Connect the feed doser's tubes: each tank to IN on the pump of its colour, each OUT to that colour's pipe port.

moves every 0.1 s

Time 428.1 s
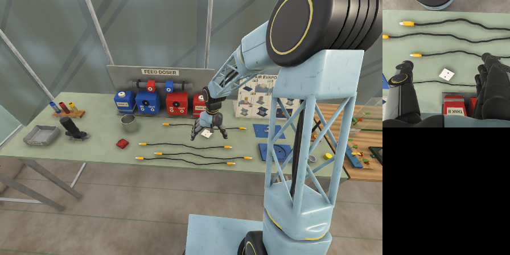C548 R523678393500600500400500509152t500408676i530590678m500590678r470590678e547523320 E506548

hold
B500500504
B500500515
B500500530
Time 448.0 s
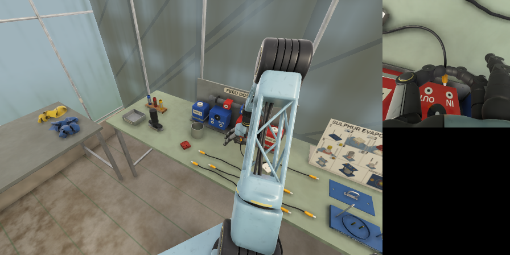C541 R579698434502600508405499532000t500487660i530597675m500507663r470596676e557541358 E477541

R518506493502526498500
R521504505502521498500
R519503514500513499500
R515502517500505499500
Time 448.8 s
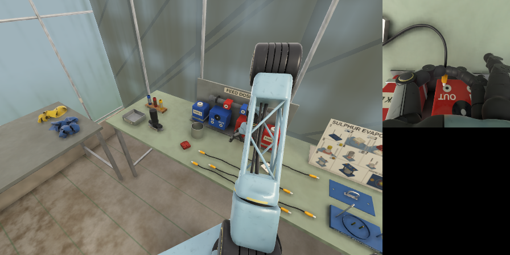C541 R588700439506599509416500555000t500487660i530594676m500507663r470595676e555544362 E477541

hold
hold
hold
hold
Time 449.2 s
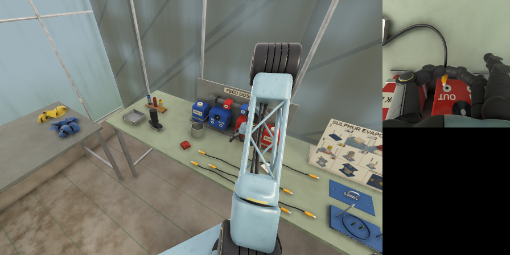C541 R588700439506599509416500555000t500487660i530594676m500507663r470595676e554544362 E477541

hold
R501499504498497502500
R501498509496495503500
R503498510496495503500
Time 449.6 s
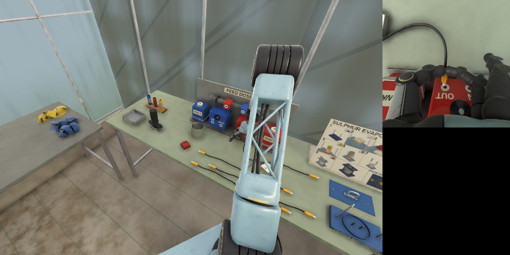C541 R588699441503600506414500551000t500487660i530594676m500507663r470595676e556545363 E477541

R503499508497497501500
R502500505
R501503504
R502504504
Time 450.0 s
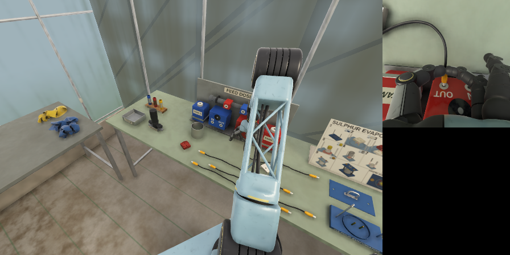C541 R590700443503600504413500549000t500487660i530594676m500507663r470595676e558548365 E477541

R503503504
R502502504
R502500504
hold
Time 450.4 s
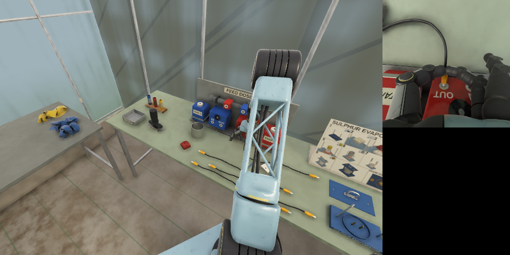C541 R590701444502600503413500550000t500487660i530594676m500507663r470595676e558549366 E477541

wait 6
R500500500
R498500497
R498502497
R499503499t500524481m500464468r500499500
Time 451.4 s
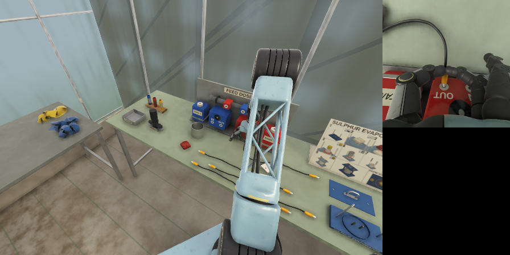C541 R590701443503600504413500550000t500487660i530594676m500507663r470595676e558549366 E477541

R501502501t500521484i500496502m500468473r500496501
R502501502t500518487i500492503m500472478r500493503e499502502
R502500503t500515490m500477483r500494502e499502502
R502500504t500514491i500498500m500479485r500499501e500502502
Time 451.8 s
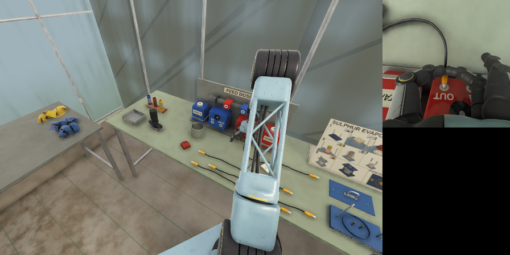C541 R590701444503600504413500549000t500487660i530588679m500507663r470589679e558549367 E477541

Rt500516489i500504499m500475482r500503499e501501501
Rt500518487i500506498m500472478r500505498
Rt500520485m500469475
Rt500522483i500502499m500467471r500503499
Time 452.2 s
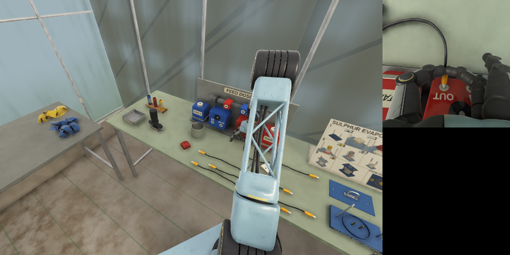C541 R590702444502600503413500549000t500487660i530593677m500506663r470593677e558550367 E477541

Rt500525480i500502499m500463466r500502499
R500499500
R498499497
R496499494
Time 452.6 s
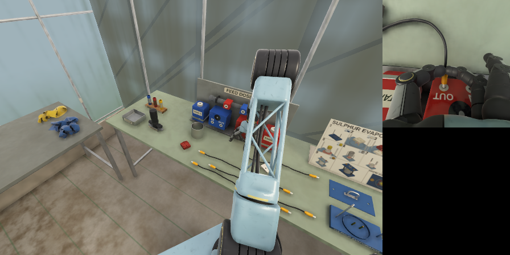C541 R590702443503600504413500549000t500487660i530594676m500507663r470594676e558549366 E477541

R496500493t500524481m500464468
R497500496t500521484i500496501m500468473r500496502
Rt500518487i500492503m500472478r500492503
Rt500515490i500493503m500477483
